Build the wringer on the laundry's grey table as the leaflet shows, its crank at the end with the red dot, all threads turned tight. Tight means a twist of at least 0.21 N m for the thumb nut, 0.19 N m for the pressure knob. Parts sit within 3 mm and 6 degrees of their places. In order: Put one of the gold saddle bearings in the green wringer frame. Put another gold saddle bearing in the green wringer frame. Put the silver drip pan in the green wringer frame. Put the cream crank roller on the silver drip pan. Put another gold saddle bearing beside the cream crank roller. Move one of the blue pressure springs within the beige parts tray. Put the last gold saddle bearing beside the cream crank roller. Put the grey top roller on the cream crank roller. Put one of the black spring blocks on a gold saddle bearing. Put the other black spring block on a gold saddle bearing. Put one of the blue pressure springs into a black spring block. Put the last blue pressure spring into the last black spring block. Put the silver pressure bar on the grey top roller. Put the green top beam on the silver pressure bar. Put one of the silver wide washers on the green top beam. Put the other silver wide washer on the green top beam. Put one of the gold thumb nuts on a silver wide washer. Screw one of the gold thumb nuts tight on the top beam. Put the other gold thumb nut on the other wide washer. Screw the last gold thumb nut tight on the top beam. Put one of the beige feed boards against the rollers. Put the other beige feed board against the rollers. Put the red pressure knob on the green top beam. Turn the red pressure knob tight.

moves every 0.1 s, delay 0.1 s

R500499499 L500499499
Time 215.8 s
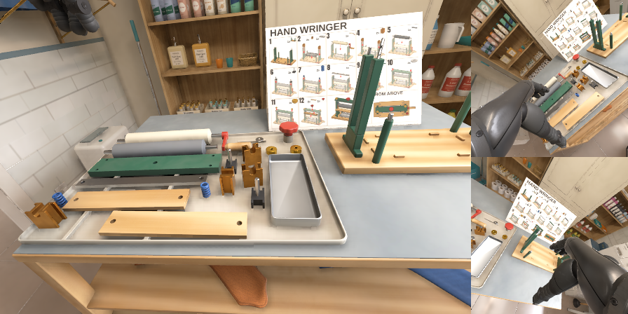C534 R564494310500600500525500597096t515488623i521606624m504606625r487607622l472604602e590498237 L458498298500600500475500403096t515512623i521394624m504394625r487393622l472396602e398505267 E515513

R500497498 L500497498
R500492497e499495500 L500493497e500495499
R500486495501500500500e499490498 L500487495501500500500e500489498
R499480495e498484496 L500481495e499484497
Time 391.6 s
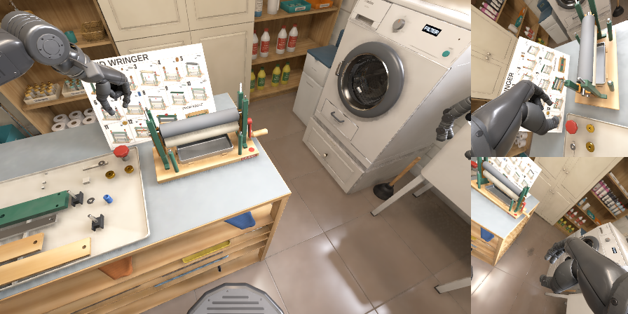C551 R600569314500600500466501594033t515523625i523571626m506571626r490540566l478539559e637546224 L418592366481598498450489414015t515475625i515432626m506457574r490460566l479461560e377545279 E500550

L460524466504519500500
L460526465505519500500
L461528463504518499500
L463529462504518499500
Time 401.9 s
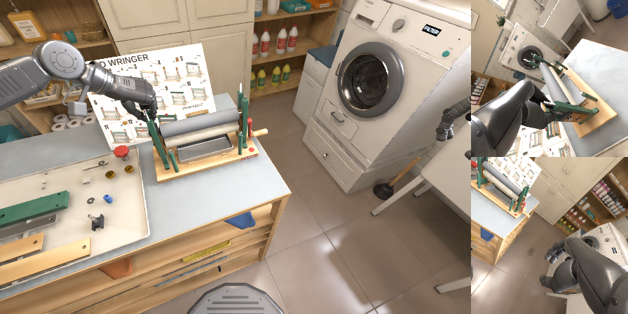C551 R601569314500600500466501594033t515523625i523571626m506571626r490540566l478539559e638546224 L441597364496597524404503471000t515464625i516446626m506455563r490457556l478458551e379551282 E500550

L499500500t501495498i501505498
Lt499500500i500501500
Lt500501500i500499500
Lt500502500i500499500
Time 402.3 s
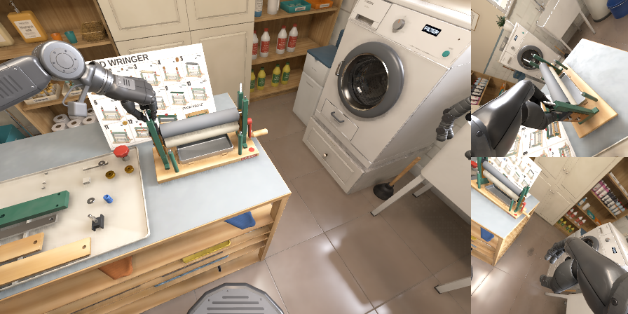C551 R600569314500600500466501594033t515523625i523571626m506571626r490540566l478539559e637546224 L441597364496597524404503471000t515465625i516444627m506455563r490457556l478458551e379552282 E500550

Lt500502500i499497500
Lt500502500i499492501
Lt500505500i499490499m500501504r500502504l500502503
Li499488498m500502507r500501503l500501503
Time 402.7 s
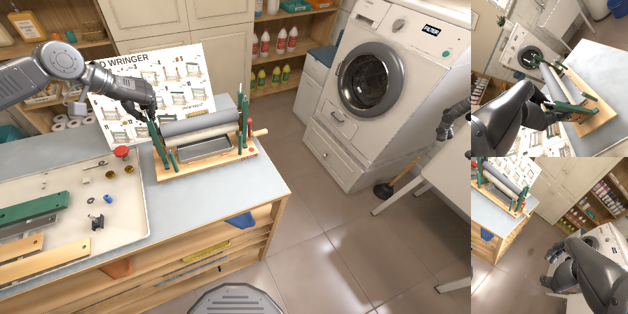C551 R600569314500600500466501594033t515523625i523571626m506571626r490540566l478539559e637546224 L441597364496597524404503471003t515467625i516443627m506456563r490457556l478458551e378552282 E500550

Lt500501499i499495498m500501504r500502507l501502505
Li500498500m500500506l501501503
Lt500498500i500502501r500500504
Li500502500m500499505r500500502l500500502
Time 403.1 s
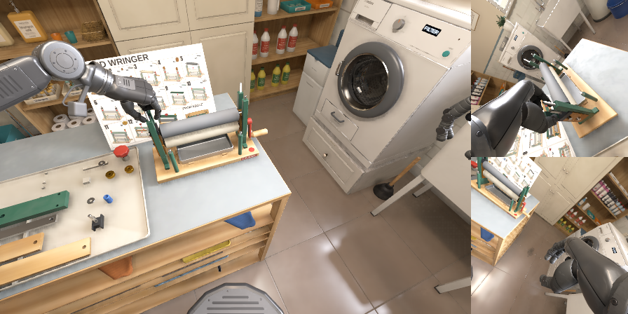C551 R600569314500600500466501594033t515523625i523571626m506571626r490540566l478539559e637546224 L441597364496597524404503471008t515469624i515436626m506457571r490459563l478460556e379552282 E500550

Lm500500502r500500502
Lm500500502l500500502
Lr500500502
L500497500t500502500i500498500l501500501
L499483500t500506500i500494500l501500501
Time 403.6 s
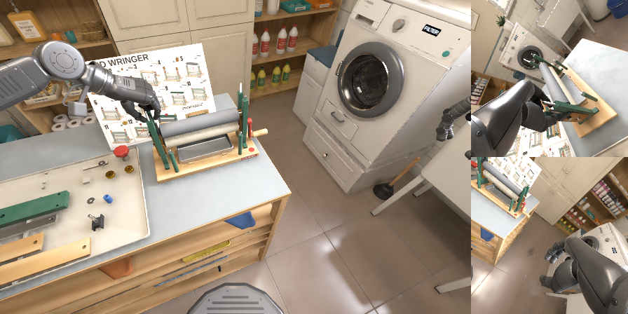C551 R600569314500600500466501594033t515523625i523571626m506571626r490540566l478539559e637546224 L441597364496597524404503471007t515469625i515437625m506457574r490459566l478460558e379552282 E500550

L497468500
L487458502501502501500l500501501
L476460502502504501500
L463475494503506502500e491493483
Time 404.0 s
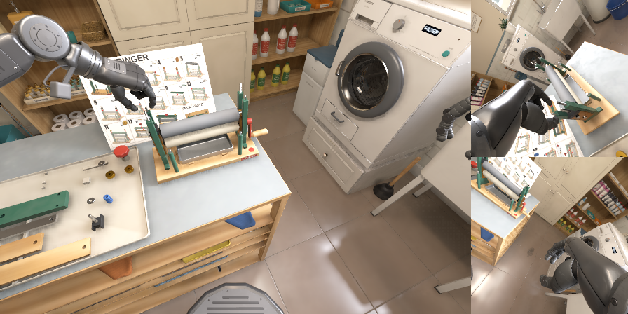C551 R600569314500600500466501594033t515523625i523571626m506571626r490540566l478539559e637546224 L438585364496597525404503473015t515475625i515432625m506457574r490459566l479461559e378549282 E500550

L456493482504506502500e482499472
L458512469504506502500
L464522462503505501500
L472529459502505501500
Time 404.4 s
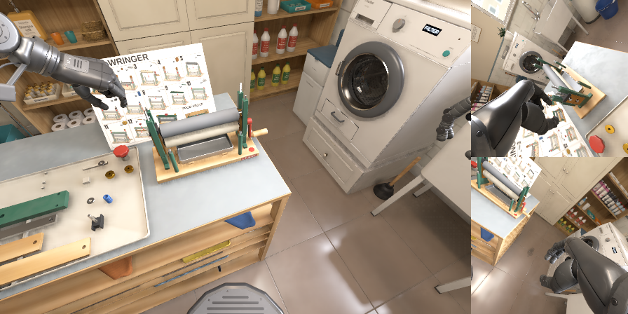C551 R601569314500600500466501594033t515523625i523571626m506571626r490540566l478539559e638546224 L421585355496595531402502482015t515475625i515432625m506457574r490459566l478461560e370549268 E500550

L476531458502504501500
L479533457502503501500
L481534457502503501500
L483535457501503501500
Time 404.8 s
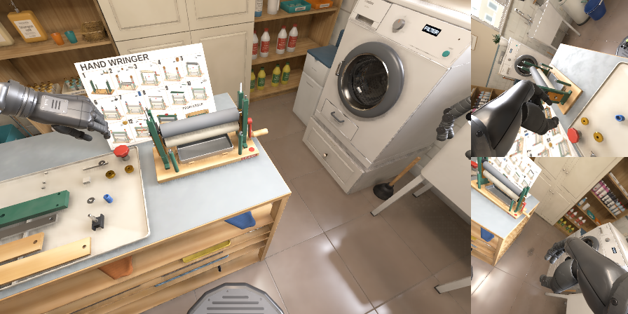C551 R601569314500600500466500594033t515523625i523571626m506571626r490540566l478539559e638546224 L413596340496594534401501486015t515475625i515432625m506457574r490459566l479461560e365552254 E500550

L484535458501503500500
L485536458501502500500
L486536458501502500500
L486537458501502501500
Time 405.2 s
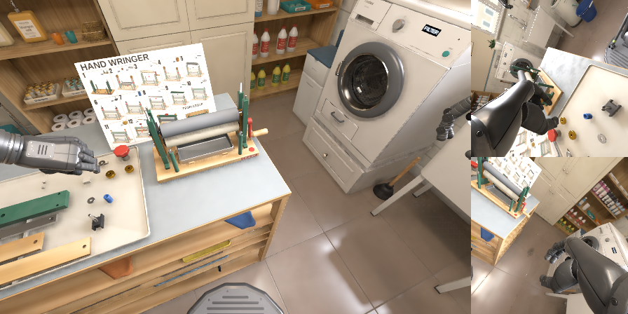C551 R601569314500600500466500594033t515523625i523571626m506571626r490540566l478539559e638546224 L407612322497593536401501489015t515475625i515432625m506457574r490459566l479461560e363552233 E500550

L487536460501502501500
L490536470500502501500
L494533482
L498522494
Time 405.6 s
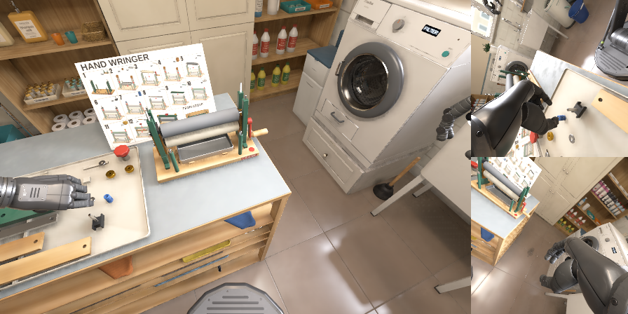C551 R601569314500600500466500594033t515523625i523571626m506571626r490540566l478539559e638546225 L403624310497593538400500492015t515475625i515432625m506457574r490459566l479461560e364549225 E500550

L499509499
L500501501500500500500
hold
hold
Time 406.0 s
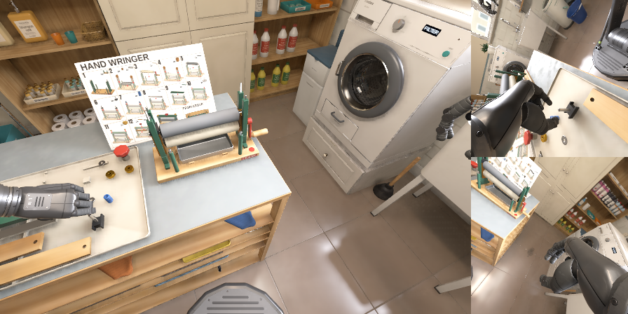C551 R601569314500600500466501594033t515523625i523571626m506571626r490540566l478539559e638546224 L402628309497593537400500492015t515475625i515432625m506457574r490459566l479461560e364550225 E500550

L501507502
L501515502500500499500
L501520502
L501518501
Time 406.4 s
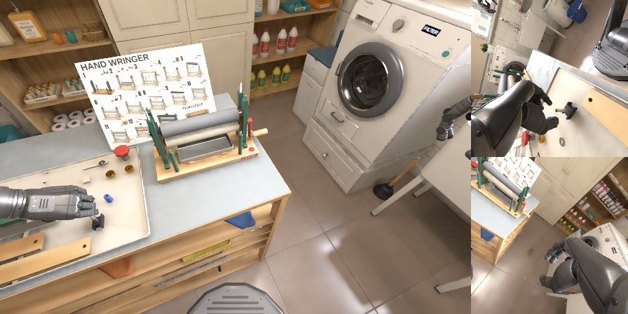C551 R601569314500600500466500594033t515523625i523571626m506571626r490540566l478539559e638546224 L403632309498593537400501492015t515475625i515432625m506457574r490459566l479461560e363550226 E500550

L501510501
hold
L500500501
hold
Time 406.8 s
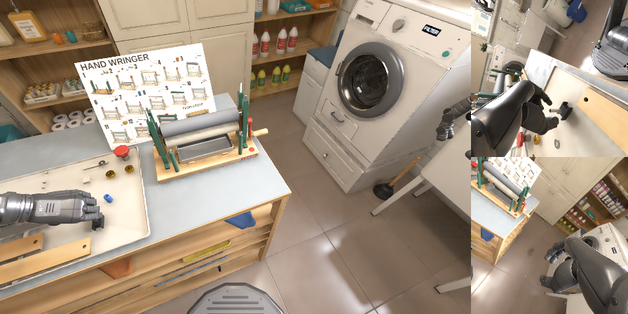C551 R601569314500600500466500594033t515523625i523571626m506571626r490540566l478539559e638546224 L403635309498593537400501492015t515475625i515432625m506457574r490459566l479461560e363551228 E500550

hold
hold
hold
L501500502
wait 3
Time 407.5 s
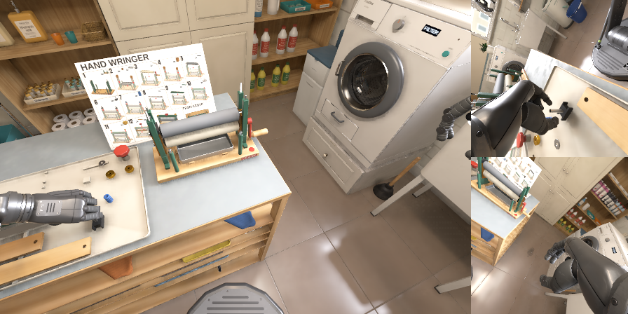C551 R601569314500600500466500594033t515523625i523571626m506571626r490540566l478539559e638546224 L403635309498593537400501492015t515475625i515432625m506457574r490459566l479461560e363551229 E500550

Lt500495500i500503500
L499499501t500493500i500505500
Lt500493500i500505500
Lt500494500i500505500
Lt500495500i500506500
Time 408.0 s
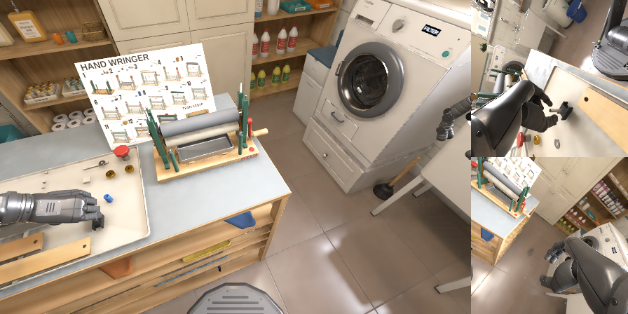C551 R601569314500600500466500594033t515523625i523571626m506571626r490540566l478539559e638546224 L403635309498593537400501492007t515469625i515436626m506457574r490459566l479461560e363551229 E500550

Lt500495500i500506500
Lt500495500i501506500
Lt500495500i501506500
Lt500499500i501506500
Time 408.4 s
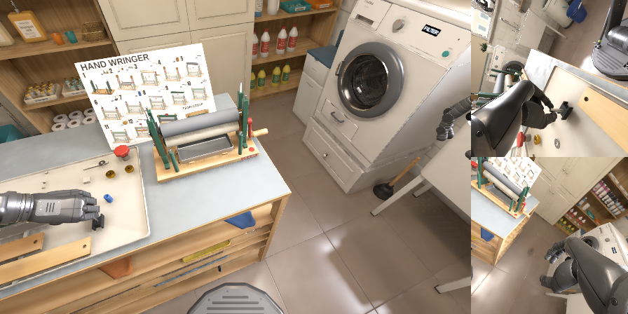C551 R601569314500600500466500594033t515523625i523571626m506571626r490540566l478539559e638546224 L403635309498593538400501492000t515463625i516442626m506457574r490459566l479461560e363551229 E500550

L500492501t501495498i501505498r500500499
L500476502t501490496i501508496m500500497r500500497l501499498
L506462507t501488496i501508496e500499489
L516455514i501509497m500500497r500500497l501499497
